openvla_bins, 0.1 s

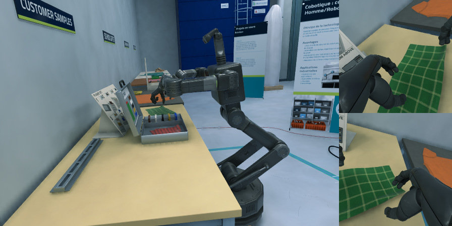R -25 -131 1800, -8 100 2, -92 -8 39, 55, tips 15 12 125, 24 82 125, 6 82 125, -10 40 66, -21 39 60. L -79 -84 1644, 17 85 49, 92 4 -40, 54, tips 15 -12 124, 24 -82 125, 7 -82 125, -10 -40 66, -22 -39 60. Base. Camera 1245, -7 -96 -26

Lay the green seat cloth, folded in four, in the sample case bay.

129 129 124 127 141 133 145 128 128 128 128 128 128 128 128 128 128 128 128 128 128 128 124 127 131 131 140 131 145 128 128 128 128 128 128 128 128 128 128 128 128 128 128 128 128 128 128
